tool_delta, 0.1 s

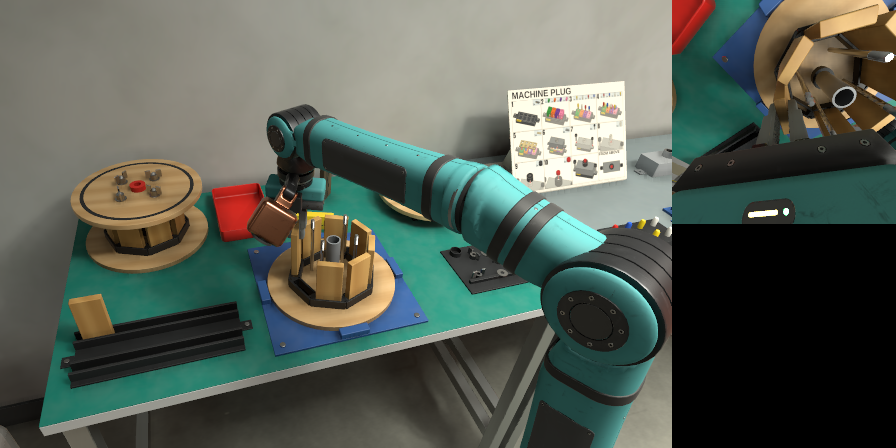R -54 591 762, 0 100 0, 100 0 -9, 13. Camera 728, 3 60 80, 100 -5 0

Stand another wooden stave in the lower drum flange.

R500500507500500500487
